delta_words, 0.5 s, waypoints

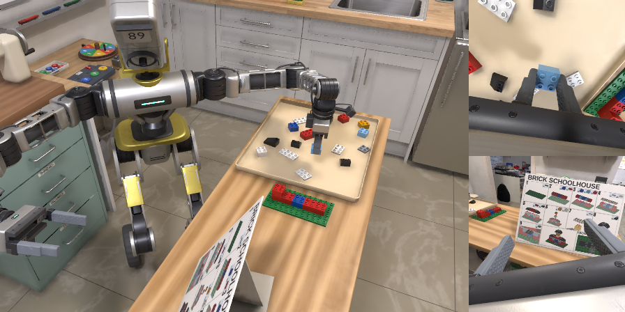R -330 605 519, 99 7 -10, -7 -33 -94, 110. L 270 741 1005, 0 100 0, -21 0 -98, 31. Base. Camera 818, 0 61 79, 100 -1 0

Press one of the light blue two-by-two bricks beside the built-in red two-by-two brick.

R right 0 L left 78 up 10 near 147 cw 11 close 31 B500500500
